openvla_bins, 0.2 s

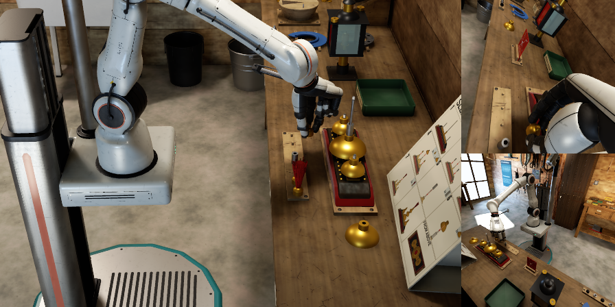R 210 -69 1725, 2 84 55, 54 -47 70, 17, tips 21 48 176, 33 86 178, 9 87 177, -14 60 80, -31 59 73. Base. Camera 1040, -1 -82 -57

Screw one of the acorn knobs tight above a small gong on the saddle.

144 105 135 128 85 100 4 128 128 128 128 128 128 128 128 128 128 129 127 128 128 128 128 128 128
